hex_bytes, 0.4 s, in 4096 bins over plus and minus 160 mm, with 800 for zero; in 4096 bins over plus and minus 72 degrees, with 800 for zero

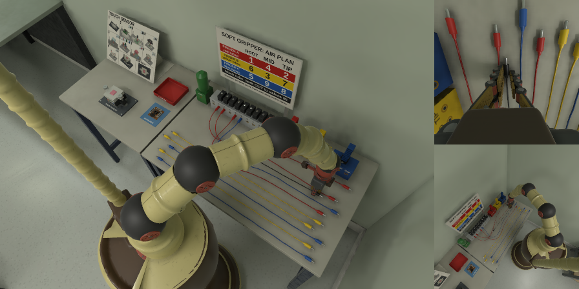R 329 1273 513, 1 100 0, -60 1 -80, 13. Base. Camera 2135, -7 85 52, 100 9 0

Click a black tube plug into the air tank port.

8038037D1800800800FF9800800800
